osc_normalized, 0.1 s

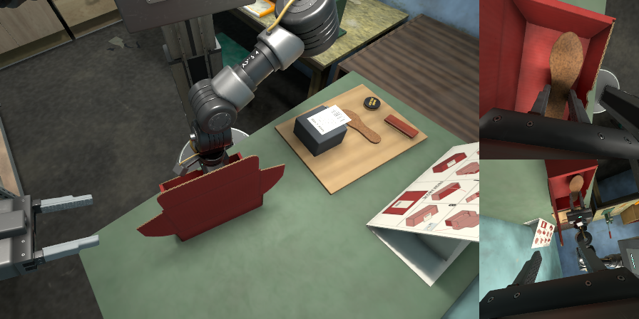R 593 -318 306, -8 90 -42, -100 -10 -1, 70. L 469 -99 74, 0 -17 -99, -100 -9 1, 34. Base. Camera 832 -104 727, -52 14 -84, 34 94 -5

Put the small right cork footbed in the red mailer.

[0.000, 0.000, 0.000, 0.000, 0.000, 0.000, -0.28, -0.004, -0.002, -0.045, 0.000, 0.000, 0.000, 0.56, 0.000, 0.000, 0.000]
